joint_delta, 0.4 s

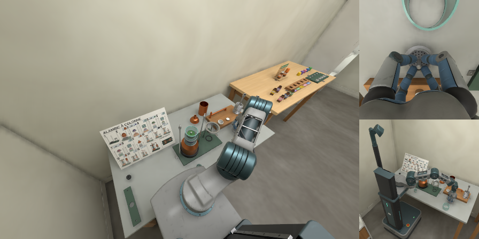R joints 89 -25 65 65 0 50 -108, 284 -612 41, 0 0 -100, 71 70 0, 22, tips 0 -20 158, 21 0 157, 0 20 157, -21 0 157. Torso joints 586. Base. Camera 7 123 836, 57 -34 -75, -51 -86 0

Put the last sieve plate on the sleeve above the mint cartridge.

R500500500500500500500484t500508500i492500500m500492500r508500500
